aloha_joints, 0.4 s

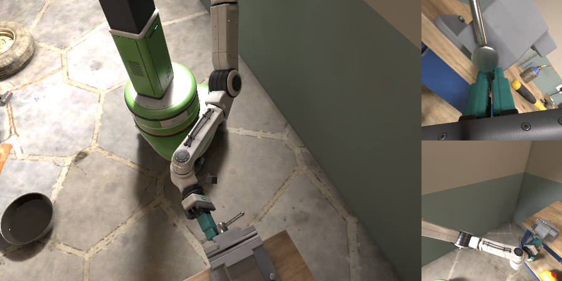R joints 67 45 35 59 60 -53 39, 550 -763 928, 71 -70 0, -35 -36 86, 10. Torso joints 427. Camera 715 -994 1906, -24 46 -85, 94 34 -8
[1.167, 0.784, 0.619, 1.023, 1.051, -0.921, 0.684, 0.10, 0.427]

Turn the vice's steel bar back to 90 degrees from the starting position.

[1.214, 0.759, 0.468, 1.100, 1.057, -0.882, -0.008, 0.00, 0.427]
